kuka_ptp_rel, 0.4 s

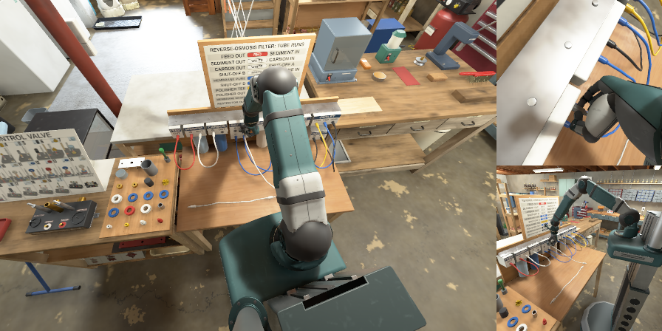R joints 6 55 89 27 107, 659 -34 199, 37 54 -76, -21 -74 -63, 1, tips 16 35 105, 19 57 108, 7 45 63. Torso joints 843. Base. Head -18 58. Camera 2 152 980, 50 -16 -85, -31 -95 0

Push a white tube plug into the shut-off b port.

PTP_REL {A1 0.01, A2 -0.02, A3 -0.27, A4 0.24, A5 -0.01}
GRIP(0.0)
